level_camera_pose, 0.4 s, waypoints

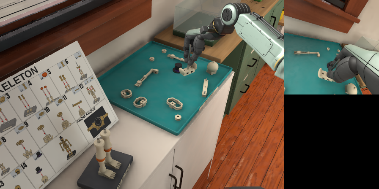R 182 589 942, -19 98 -9, -42 0 91, 0, tips 19 47 148, 22 66 150, 8 54 76, -13 51 68. Camera 694, 0 63 78, 100 0 0
R546647485481598491458500591000t500500500i500500500m500500500r500500500

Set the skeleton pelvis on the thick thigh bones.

R535639475482598490451500587000t501509497i502491497r500501500
